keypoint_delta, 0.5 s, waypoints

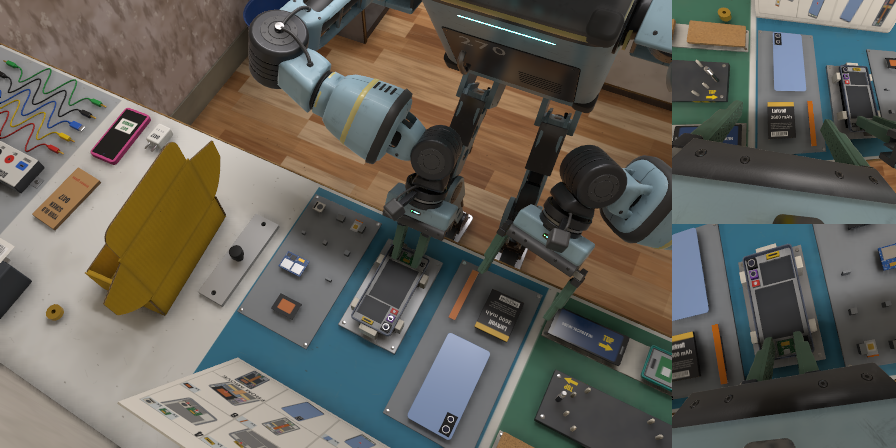R 23 938 452, -25 87 -43, -86 0 50, 27. L 190 876 357, -44 77 -47, -73 0 68, 110. Base. Camera 1836, -10 87 49, 99 11 0

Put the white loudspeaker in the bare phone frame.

R447479549496492489489493495 L500500500 B500500500
